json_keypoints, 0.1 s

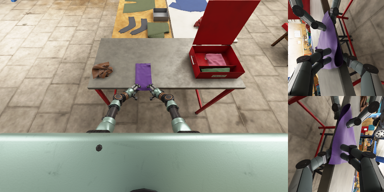R 580 -47 860, 70 54 -47, 38 29 88, 17, tips 0 -17 144, 12 18 145, -12 18 145. L 581 52 861, 69 -55 -47, -37 29 -88, 24, tips 0 23 145, 12 -19 147, -12 -18 147. Base. Head 0 63. Camera 116 0 1637, 45 0 -89, 0 -100 0
{"right": {"points": [495.6, -111.6, 916.9, 572.5, -52.6, 843.8, 586.5, -42.0, 876.6], "thumb": [0.0, -16.5, 143.7], "index": [11.5, 17.9, 145.4], "middle": [-11.5, 17.5, 145.4]}, "left": {"points": [498.1, 117.9, 916.8, 572.9, 58.3, 841.0, 589.1, 45.3, 880.2], "thumb": [0.0, 23.0, 145.2], "index": [11.5, -18.7, 146.6], "middle": [-11.5, -18.2, 146.5]}, "base": [0.0, 0.0, 0.000], "head": [0.001, 1.101]}

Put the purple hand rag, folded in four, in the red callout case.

{"right": {"points": [494.5, -112.6, 918.7, 574.7, -51.2, 853.2, 582.2, -45.5, 870.9], "thumb": [0.0, 0.5, 135.7], "index": [11.5, 3.9, 140.4], "middle": [-11.5, 3.5, 140.4]}, "left": {"points": [497.0, 118.9, 917.7, 575.3, 56.5, 850.3, 584.5, 49.1, 872.6], "thumb": [0.0, 8.0, 141.2], "index": [11.5, -10.7, 143.6], "middle": [-11.5, -10.2, 143.5]}, "head": [-0.001, 1.100]}
